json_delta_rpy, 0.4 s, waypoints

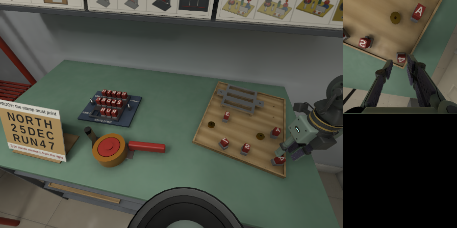R 529 -286 890, 0 0 -100, 21 -98 0, 34. Base. Head 12 49. Camera 232 16 1336, 64 14 -76, 21 -98 0

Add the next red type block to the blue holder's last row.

{"arm": {"position": {"x": -0.5, "y": -5.4, "z": -42.7}, "rotation": {"roll": -0.3, "pitch": -0.5, "yaw": -0.2}}}
